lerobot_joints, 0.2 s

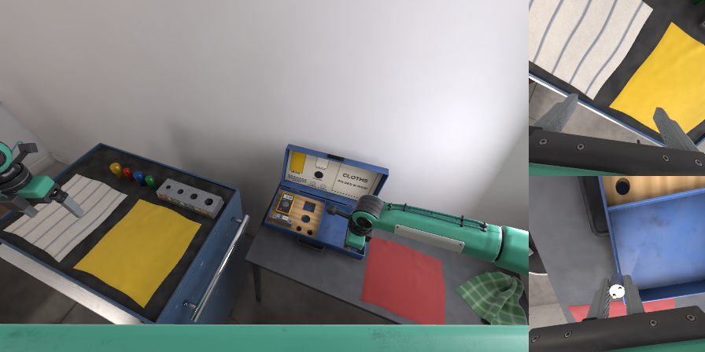R joints 46 54 -83 107 56 -71 -12, 458 -283 90, 0 0 -100, 93 -36 0, 19. L joints -12 87 4 110 84 -84 20, 440 544 322, 0 0 -100, 0 -100 0, 110. Torso joints 840. Base. Head 0 49. Camera 132 1 827, 65 0 -76, 0 -100 0
{"right_j1.pos": 46.3, "right_j2.pos": 54.4, "right_j3.pos": -82.6, "right_j4.pos": 107.2, "right_j5.pos": 56.3, "right_j6.pos": -71.0, "right_j7.pos": -11.7, "right_grip.pos": 18, "left_j1.pos": -12.4, "left_j2.pos": 86.7, "left_j3.pos": 4.5, "left_j4.pos": 110.0, "left_j5.pos": 84.2, "left_j6.pos": -83.7, "left_j7.pos": 19.8, "left_grip.pos": 100, "t1.pos": 840.0, "forward.pos": 0.0, "left.pos": 0.0, "turn_left.pos": 0.0, "pan.pos": 0.1, "tilt.pos": 49.3}

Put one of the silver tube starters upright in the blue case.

{"right_j1.pos": 48.1, "right_j2.pos": 46.8, "right_j3.pos": -81.9, "right_j4.pos": 102.5, "right_j5.pos": 56.3, "right_j6.pos": -74.2, "right_j7.pos": -10.0, "right_grip.pos": 0, "left_j1.pos": -12.5, "left_j2.pos": 86.5, "left_j3.pos": 4.7, "left_j4.pos": 110.0, "left_j5.pos": 84.1, "left_j6.pos": -83.8, "left_j7.pos": 19.8, "left_grip.pos": 100, "t1.pos": 840.0, "forward.pos": 0.0, "left.pos": 0.0, "turn_left.pos": 0.0, "pan.pos": 0.2, "tilt.pos": 49.2}
